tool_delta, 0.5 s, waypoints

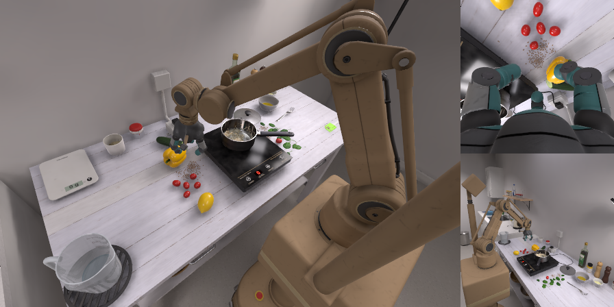R -97 555 562, -2 100 1, -85 -2 52, 55, tips 0 -38 119, 33 19 119, -33 19 119. Camera 755, 7 72 69, 100 -9 0

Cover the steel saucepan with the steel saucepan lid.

R305507507500498501501t500499500i500500500m499501500
